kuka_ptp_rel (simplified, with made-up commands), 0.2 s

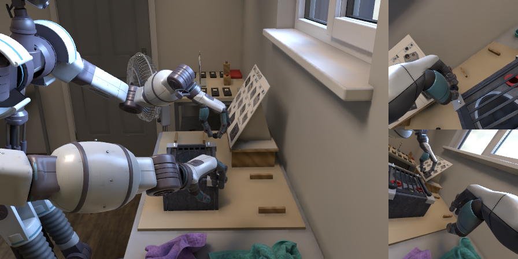R joints 87 76 -98 113 130 -11 -55, 631 -267 1036, 32 35 -88, 59 66 47, 36, tips 21 29 153, 34 86 155, 9 86 154. L joints 50 40 -40 120 29 -88 45, 659 152 1045, 7 0 -100, -100 7 -7, 15, tips 21 -39 153, 34 -74 154, 9 -73 154. Torso joints 551. Base. Camera 606 -1193 1588, -2 93 -37, 100 1 -3

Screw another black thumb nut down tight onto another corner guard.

R: PTP_REL {A1 0.04, A2 -0.02, A3 0.10, A4 -0.08, A5 0.08, A6 -0.09, A7 -0.05}
L: PTP_REL {A1 -2.21, A2 2.15, A3 0.82, A4 2.23, A5 0.70, A6 1.36, A7 0.01}
L: GRIP(0.1)
